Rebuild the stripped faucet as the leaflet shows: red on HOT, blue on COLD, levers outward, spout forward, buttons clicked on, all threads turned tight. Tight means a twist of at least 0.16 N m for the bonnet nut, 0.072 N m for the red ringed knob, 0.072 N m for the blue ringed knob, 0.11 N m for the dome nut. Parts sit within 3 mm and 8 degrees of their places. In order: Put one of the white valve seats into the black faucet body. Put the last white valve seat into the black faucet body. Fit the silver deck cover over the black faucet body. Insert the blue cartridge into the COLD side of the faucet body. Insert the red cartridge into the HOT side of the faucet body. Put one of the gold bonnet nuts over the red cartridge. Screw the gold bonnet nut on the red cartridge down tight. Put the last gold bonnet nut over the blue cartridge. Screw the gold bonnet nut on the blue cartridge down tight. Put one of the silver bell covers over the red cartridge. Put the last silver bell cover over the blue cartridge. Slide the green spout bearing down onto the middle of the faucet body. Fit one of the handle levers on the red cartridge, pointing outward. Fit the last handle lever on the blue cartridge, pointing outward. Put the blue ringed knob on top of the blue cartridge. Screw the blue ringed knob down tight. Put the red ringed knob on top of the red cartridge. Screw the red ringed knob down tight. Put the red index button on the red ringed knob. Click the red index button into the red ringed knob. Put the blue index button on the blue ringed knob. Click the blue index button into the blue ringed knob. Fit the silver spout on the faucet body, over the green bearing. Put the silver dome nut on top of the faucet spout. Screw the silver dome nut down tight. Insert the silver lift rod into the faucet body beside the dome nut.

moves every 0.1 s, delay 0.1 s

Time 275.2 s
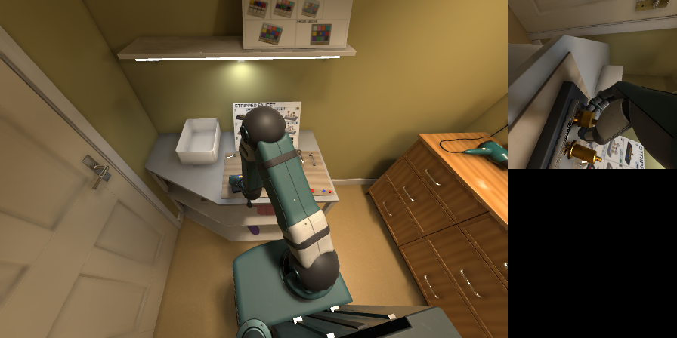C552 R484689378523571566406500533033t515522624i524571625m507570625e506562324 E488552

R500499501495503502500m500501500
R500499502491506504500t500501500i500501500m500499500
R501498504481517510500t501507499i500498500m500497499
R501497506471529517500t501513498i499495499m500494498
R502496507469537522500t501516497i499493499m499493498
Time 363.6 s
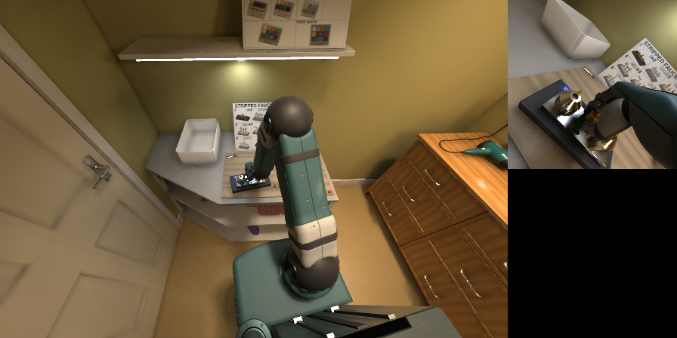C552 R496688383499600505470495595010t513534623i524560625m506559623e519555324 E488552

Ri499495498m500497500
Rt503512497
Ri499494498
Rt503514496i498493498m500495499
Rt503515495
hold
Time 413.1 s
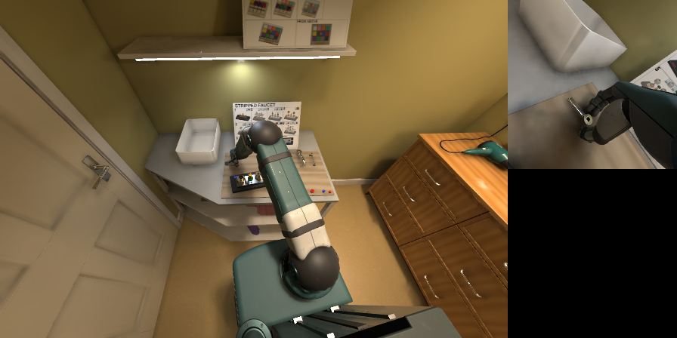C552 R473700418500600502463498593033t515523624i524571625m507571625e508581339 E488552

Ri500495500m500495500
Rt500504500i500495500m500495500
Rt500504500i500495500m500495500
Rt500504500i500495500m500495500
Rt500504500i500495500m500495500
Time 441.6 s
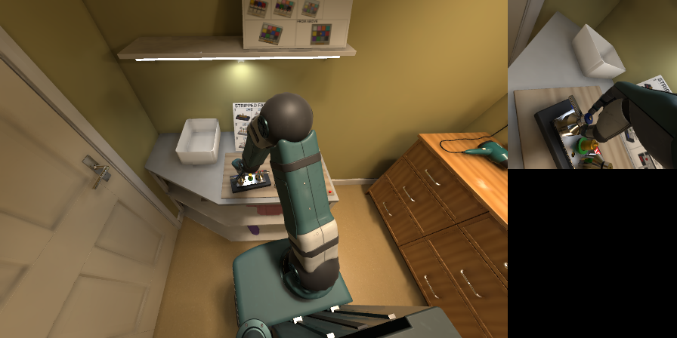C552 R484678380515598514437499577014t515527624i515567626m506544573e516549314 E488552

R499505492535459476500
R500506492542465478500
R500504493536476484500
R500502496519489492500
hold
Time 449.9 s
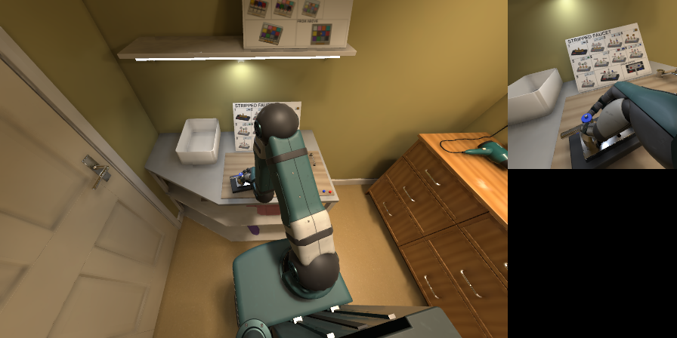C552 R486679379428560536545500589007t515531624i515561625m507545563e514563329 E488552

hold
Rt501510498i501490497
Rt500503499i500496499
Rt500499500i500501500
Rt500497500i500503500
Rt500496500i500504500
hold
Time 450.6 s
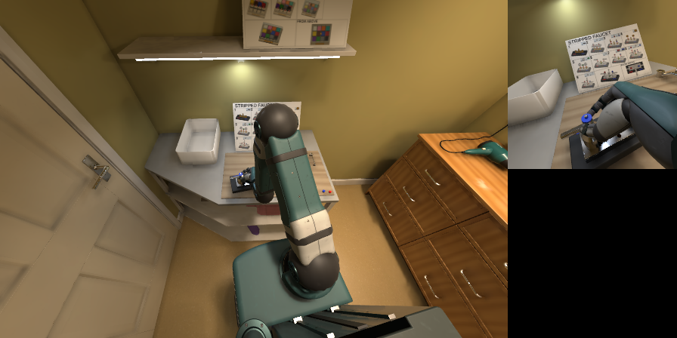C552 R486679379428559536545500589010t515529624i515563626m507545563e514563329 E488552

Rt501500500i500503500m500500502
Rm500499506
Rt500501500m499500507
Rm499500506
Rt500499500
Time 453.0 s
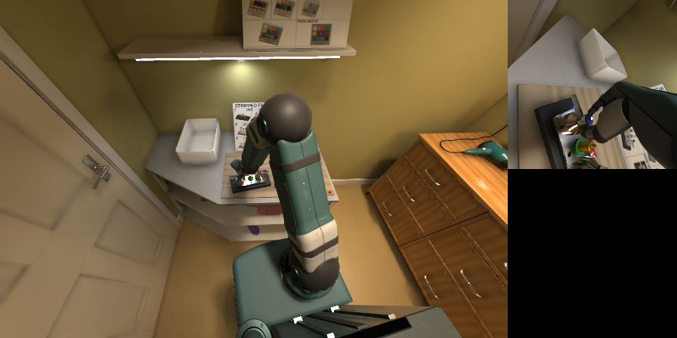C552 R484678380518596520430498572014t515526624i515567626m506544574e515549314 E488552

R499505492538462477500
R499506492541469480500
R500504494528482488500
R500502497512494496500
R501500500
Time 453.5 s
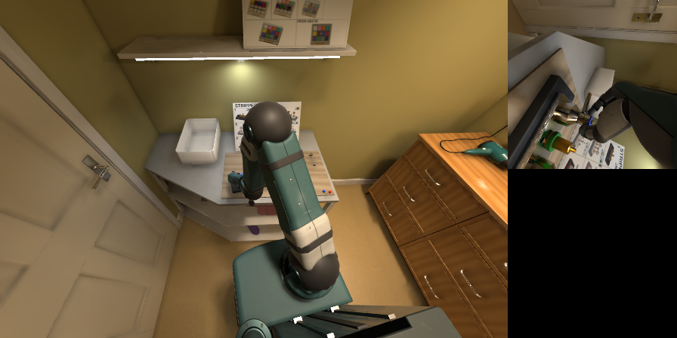C552 R484679378521560578403500526014t515526624i515567626m506544574e508557320 E488552

R501500500500500500500
hold
Rt500504500i500494500
R500500500499501500500
R500500501497501501500t500504500i500494500
R500499501496502501500t499501500i500496500
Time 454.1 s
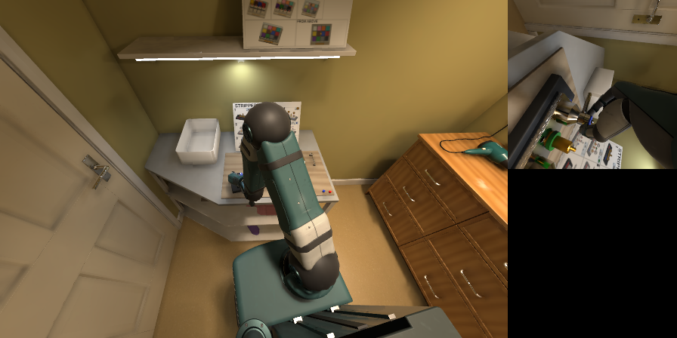C552 R484679378521560577403500526009t515529624i515563626m506544574e508557320 E488552

R500499501496502501500t500504499i501494498
R500499501495502501500t501509497i502490496m500500497
R500499502491505503500t501513496i502487495
R501497504478515510500m500500497
R500496506466527517500m500500497
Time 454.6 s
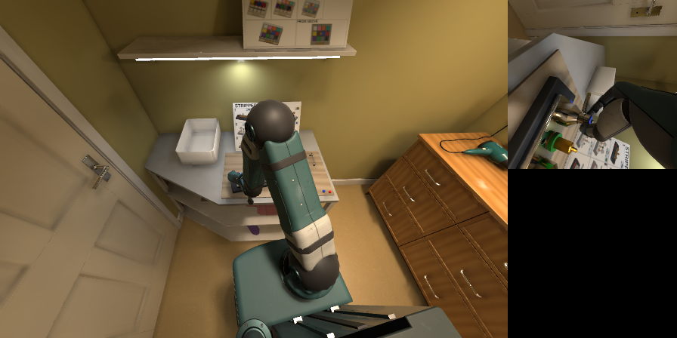C552 R484679379523571567406500533007t515531624i516561625m506544571e511552316 E488552

R501495507465535522500m500500497
R503497507469540524500m500500497
R504498506475543526500
R505499504481546528500m500500497
R506500502487546531500
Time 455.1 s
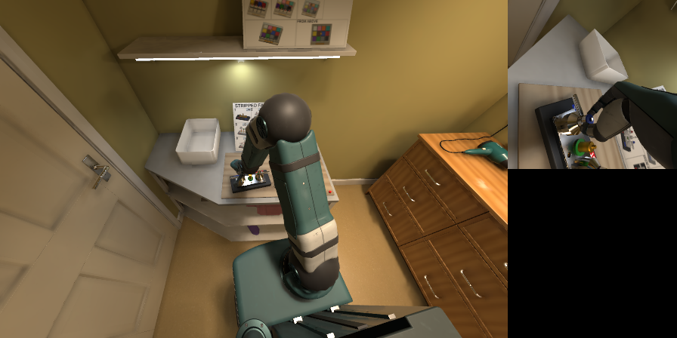C552 R484678380507600506449499586007t515531624i516561625m506544568e516549315 E488552

R507501500492546533500
R507502498497543536500m500500497
R507504497502540540500
R507505495509535544500
R506506495513528543500
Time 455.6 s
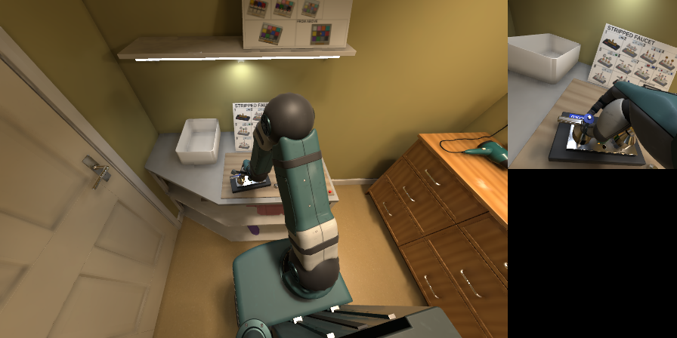C552 R485679380453588511520499598007t514531624i516561625m506544564e517552318 E488552

R504504496510516528500
R502501498505506512500
hold
hold
Rt502509498i502491498m500501500
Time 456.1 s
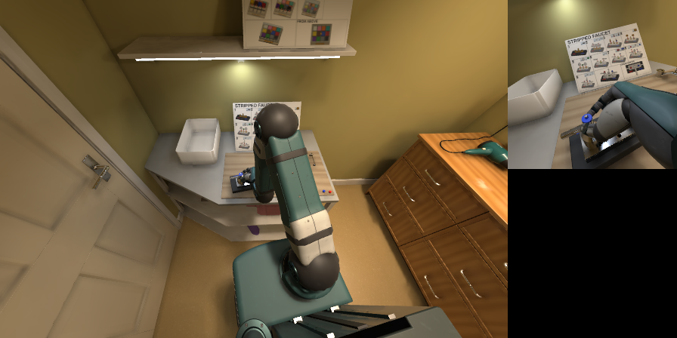C552 R486679379428559536545500589007t515531624i516561625m507544563e514563329 E488552

Rt501503499i501497499m500501500
Rt500499500i500501500m500499500
R500500500t500497500i499503500m500499500
Rt500497500
hold
Rt500499500i500503500m500500502
Rm500500504
R500499500499498496500m500500508
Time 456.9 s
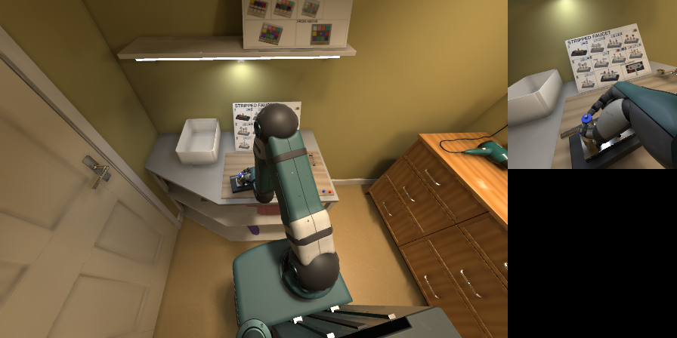C552 R486679379428559536545500589013t515527624i515566625m507544565e514563329 E488552

R497498503493489479500
R495496505487477462500
R494493504489467455500m500500502
R494494503494461456500m500500502
R494497502500456460500m500500502
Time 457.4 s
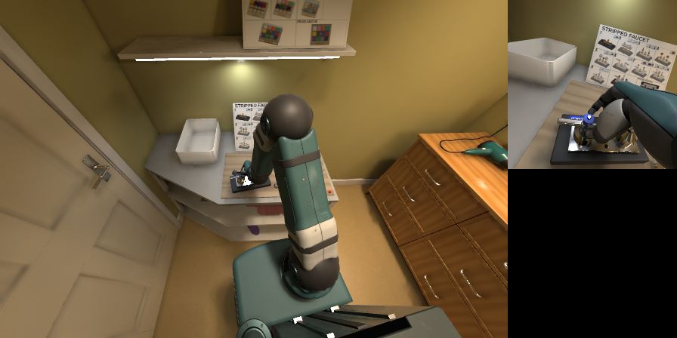C552 R485679380462592506510497600014t515527624i515567626m507544572e517552318 E488552

R494498500506453463500m500500502
R494499497512452467500
R494501495518452470500
R496502493525454472500
R497504492531457474500
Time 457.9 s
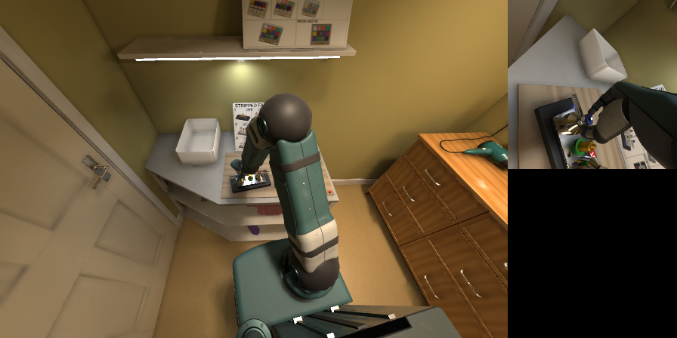C552 R484678380518596520430498572014t515527624i515567626m507543574e515549314 E488552

R499505492538462477500
R500506492541469481500
R500504494528482488500
R500501497512493495500
hold
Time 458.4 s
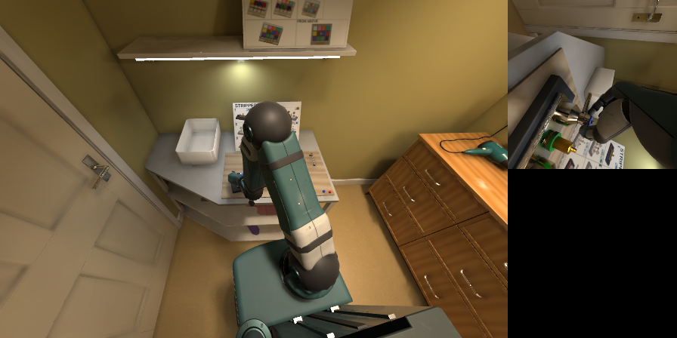C552 R484679378521559578403500526014t515527624i515567626m507543574e508557320 E488552

R501500500
hold
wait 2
R501501501
hold
hold
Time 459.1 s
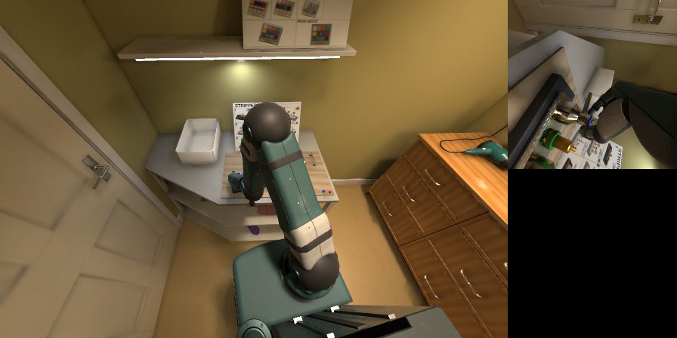C552 R484679379521559578403500526014t515527624i515567626m507543574e508557321 E488552

hold
R500499500499501501500t500504501i500495500
R500498500497501501500
R500498500497501501500t500504500i500495500
R500499500496502501500t500506500i500494500
R500500501494503502500t500505499i500496499
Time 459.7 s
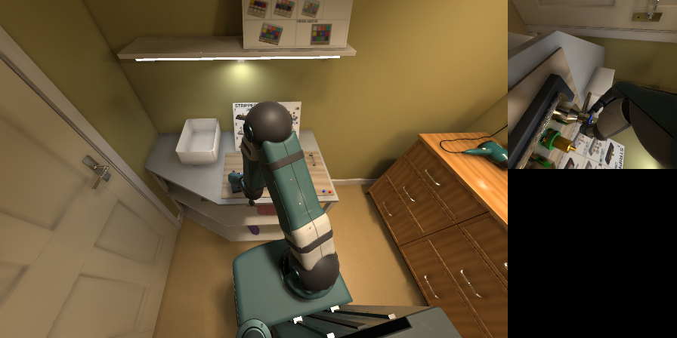C552 R484679379521562575404500527009t515530625i515563626m507543574e509556319 E488552

R500499502491505503500t501509498i501491497m500500498
R500497505478515510500t502513496i503487495m500500497
R500496507466526516500m500500497
R501495507465535521500t502513496i502488496m500500497
R502497507469540524500m500500497
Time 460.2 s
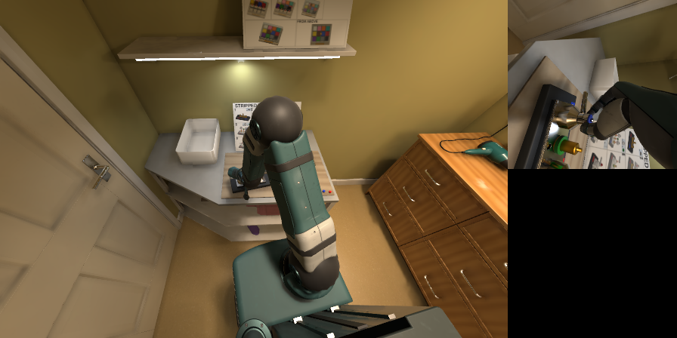C552 R484679379524585548412499548007t515531625i516561625m507544571e513550315 E488552

R504498505475544526500m500500497
R505499504481546528500
R506500502487546531500m500500497
R507501501492545533500
R507502499498543536500t503513496m500500497
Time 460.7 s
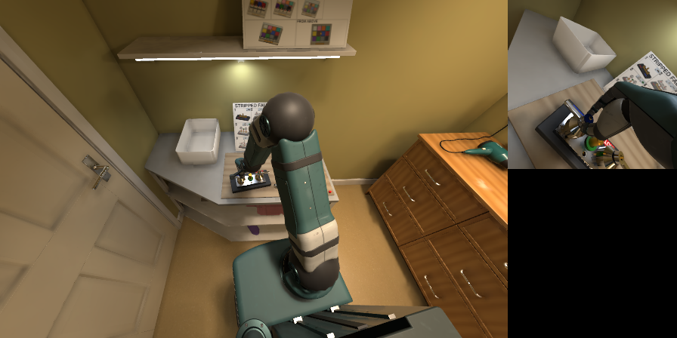C552 R485678380485599499481499598007t514531624i516561625m507544567e517549315 E488552

R507504497503540540500
R506505496509535544500m500501498
R506506496513528544500
R504504497510516529500
hold
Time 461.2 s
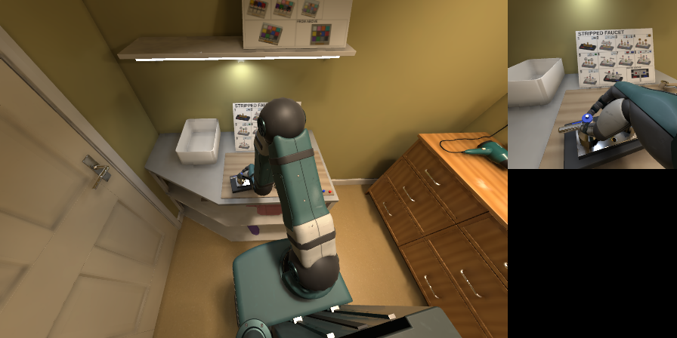C552 R486679379430563534543500590007t515531624i516561625m507545564e514562328 E488552

R501500500501501502500
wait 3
Rt501507498i501494498
Rt500499500i500499500
Rt500498500i500502500
Rt500496500i500504500
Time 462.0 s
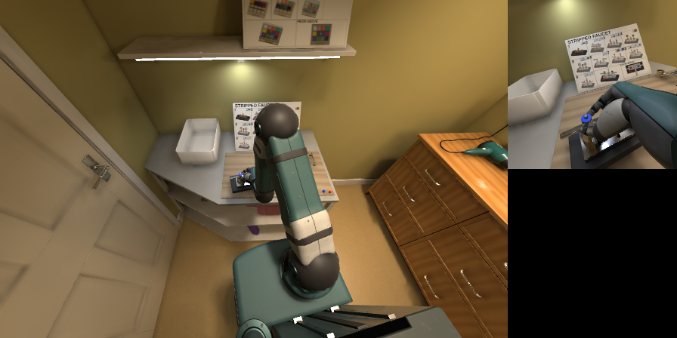C552 R486679379428560536545500589010t515529625i516562625m507545564e514562328 E488552

Ri500504500
hold
Rm500499504
Ri499501500m500499507
R498498501497494489500m499499507
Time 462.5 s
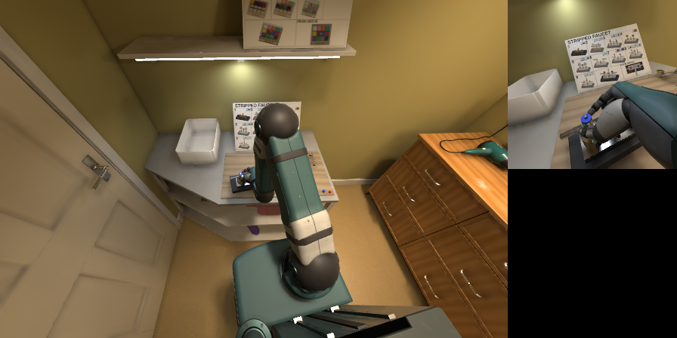C552 R486679379428560536545500589014t515526624i516566625m507544566e514562328 E488552

R496496505490483470500m500498504
R495494506487472457500t500501500i500501500m500499503
R495494504491464455500m500500502
R494495502497458458500
R493498500503455462500m500501501
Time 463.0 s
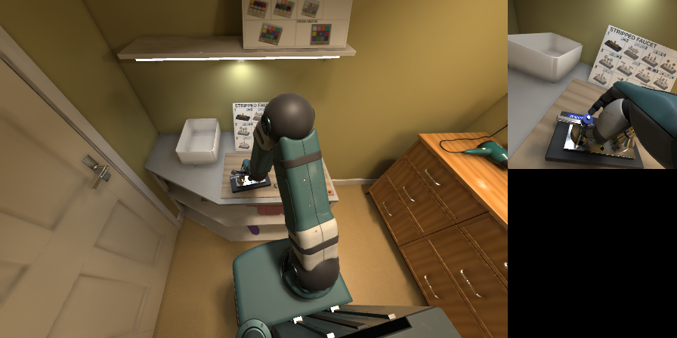C552 R485679380469595503502497600014t515527624i515567625m507542572e517551317 E488552

R494499498509453465500m500501502
R494500497515452468500
R495501495521453471500
R496503493528455473500
R498504491535459475500
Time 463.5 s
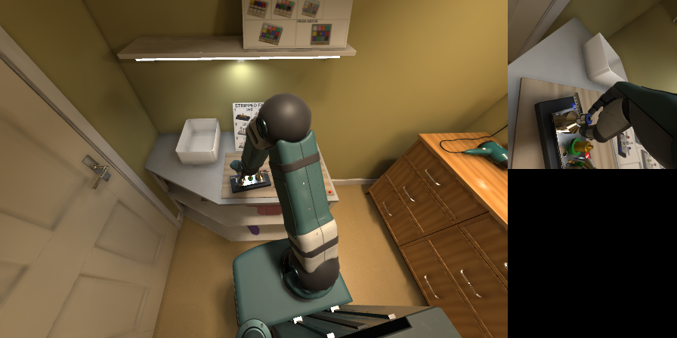C552 R484678380523591533420498560014t515527624i515568625m507543574e514550314 E488552

R500506491542465478500
R500505493536476484500
R500502496519489492500
R500500499
hold
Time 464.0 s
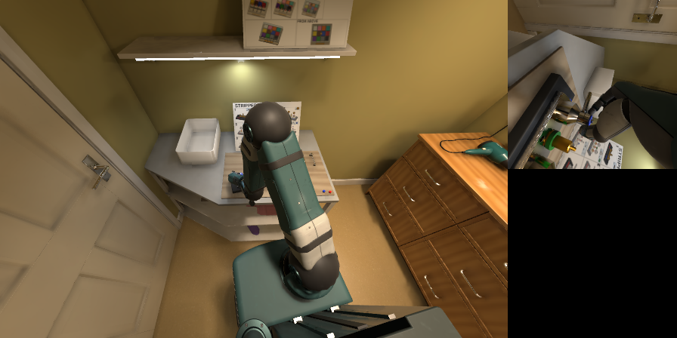C552 R484679379521559578403500526014t515527624i515568625m507544574e508557320 E488552

R500501500500500500500
hold
R500500500
R501499500499501500500t500505500i500495500
R500499501498501501500
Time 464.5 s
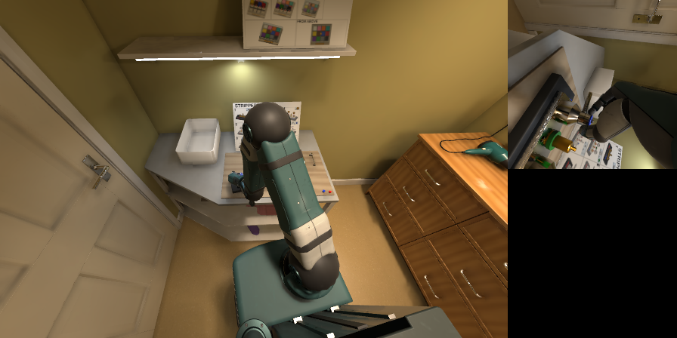C552 R484679379521559578403500526014t515527624i515567625m507544574e508557321 E488552

R500499501497501501500t500505500i500494500
R500500500497501501500t500499500i500494500
R500500501496502501500t500502499i500497499
R500499501493503502500t501508498i501493498m500500498
R501498503484510506500t501513496i502489496m500500497
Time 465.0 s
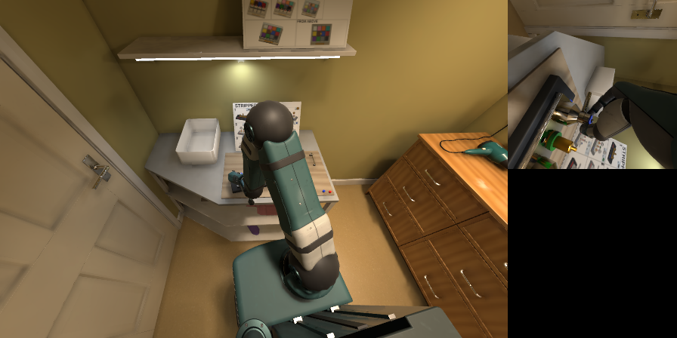C552 R484679379522566572405500530008t515530624i515562626m507544574e509555319 E488552

R501496506471521513500t501514496i502487496m500500497
R501495507465531519500m500500497
R502496507467538523500i502487496m500500497
R503498507472543526500m500500497
R504499505478545527500m500500497
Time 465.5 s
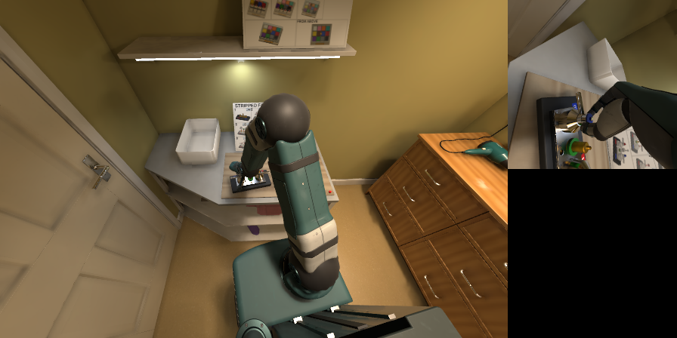C552 R484678380518596520430498571006t515532624i515562625m507544570e514549314 E488552

R505499503484545529500
R507500502490545532500m500500497
R507502500495545535500
R507503498500542538500t503513497m500500497
R507505497506537541500
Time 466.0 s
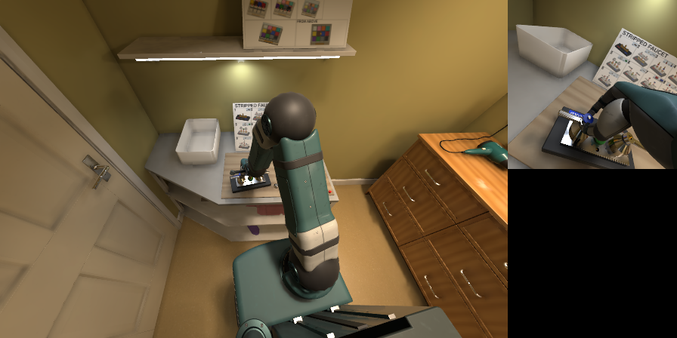C552 R485678380459591507513498599007t514531624i515561625m507544565e517551317 E488552

R506506496512532545500t503514496m500501498
R505505496512522537500
R503503498507510520500
R501501500503503506500
hold
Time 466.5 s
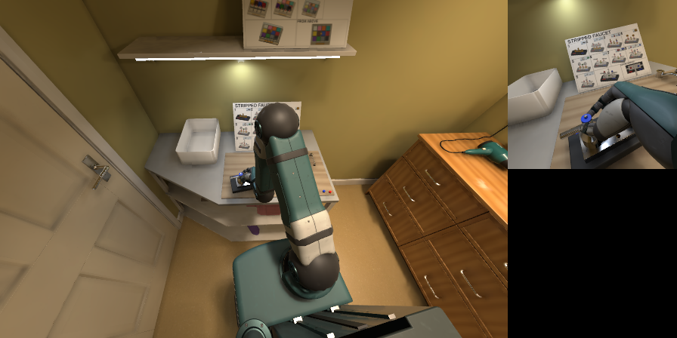C552 R486679379428560536545500589007t515531624i515561625m507545563e514562328 E488552

hold
Rt501507498i501494498
Rt500501500i500501500
Rt500498500i500502500
Rt500496500i500504500
R500500500i500504500
hold
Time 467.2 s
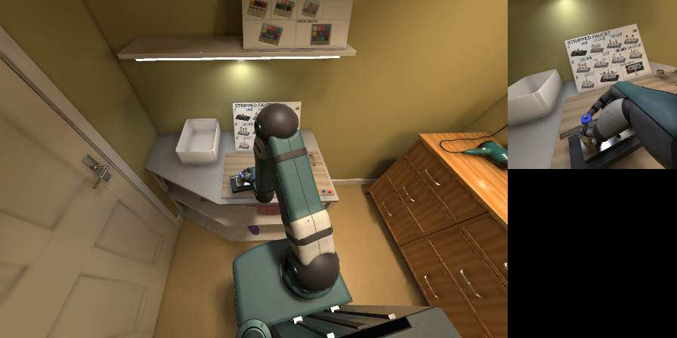C552 R486679380428559537545500589013t515527625i516565625m507545563e514563329 E488552

Rm500500502
Rm500500506
R498499501496494489500i500501500
R496496504489483470500m499501504
R495493505487472457500t501501500m499498504
R495493504491464455500t500501500m500498504
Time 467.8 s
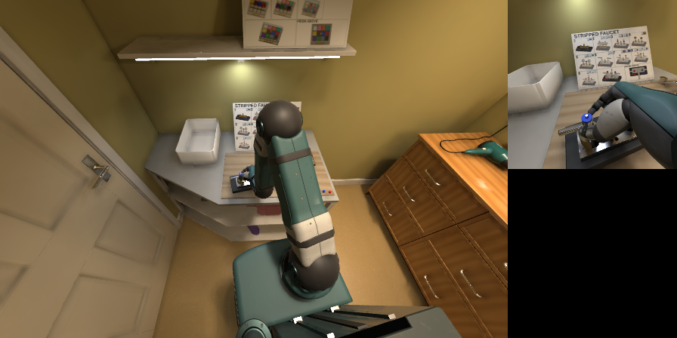C552 R485679380438574525536498593015t515526625i516567625m507545569e516556323 E488552

R494496503497458458500m500499504
R493498501503454462500
R493499498509452465500
R494500496515452468500
R495501494521453471500
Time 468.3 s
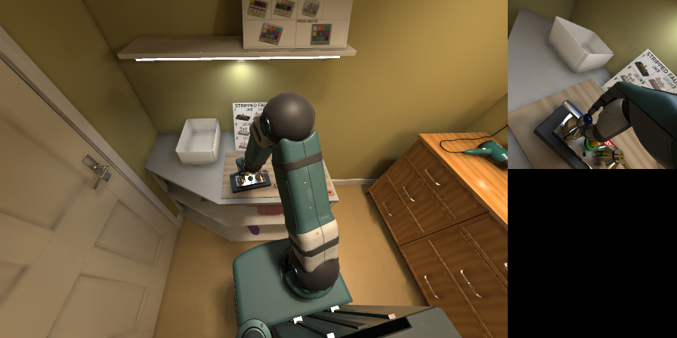C552 R485678380506600505452499587014t515527625i516567625m506544574e516549314 E488552

R496503493528455473500
R498505492535459475500
R500506491542465478500
R500504493536476484500
R500502496519489492500
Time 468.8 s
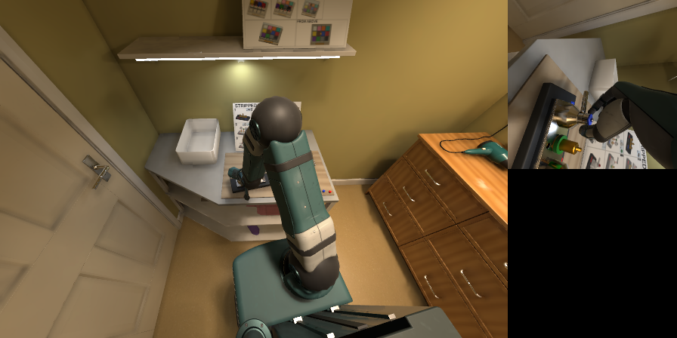C552 R484679379523568570405499531014t515527625i516567625m506544574e509556319 E488552

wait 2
R501500500500500500500
hold
R500500500
R500500500499500500500t501506500i500495500
R500500500498501501500
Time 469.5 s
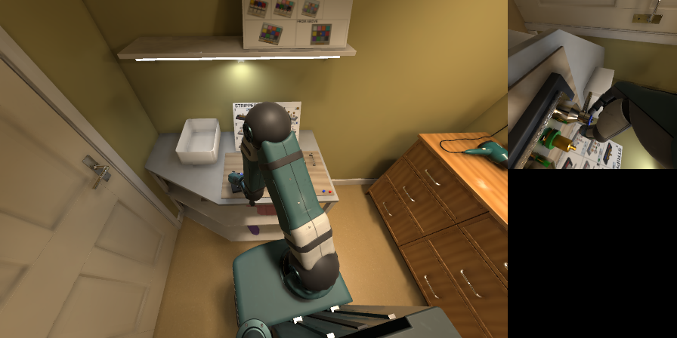C552 R484679379521559578403500526014t515527625i516567625m506544574e508557320 E488552

R500500500497502501500t500505500i500495500
R500499501497502501500t500501500i500498500
R500499501496502501500t500505498i500494498
R500499501494503502500t501510497i501490497m500500497
R500498503485510506500t501514496i502487496
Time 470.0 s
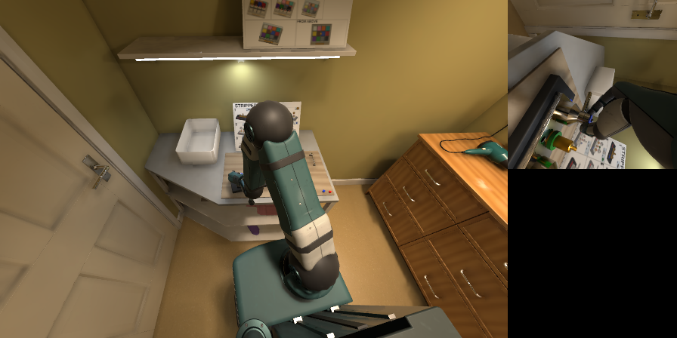C552 R484679379522565573404500529007t515531624i515563625m506544574e509555319 E488552

R500496506471521513500t501513496m500500497
R501495507464531519500i502487496m500500497
R502496508466538523500m500500497
R503497507472542525500m500500497
R504498505478545527500
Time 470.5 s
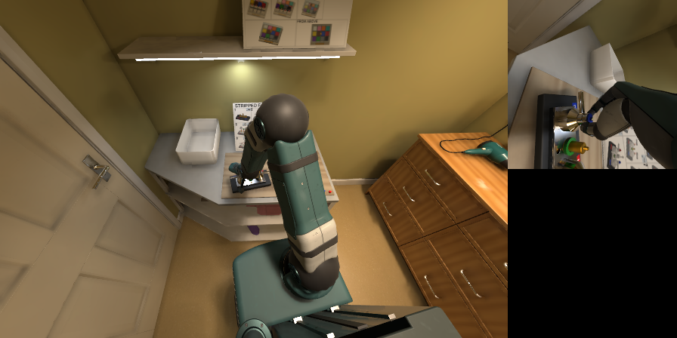C552 R484678380521594526425499566006t515532624i515562625m506544569e514549314 E488552

R506500503484546530500m500500497
R507501502490546532500
R507502500495544535500
R507503498500542538500i502488496m500500497
R507504497506538542500
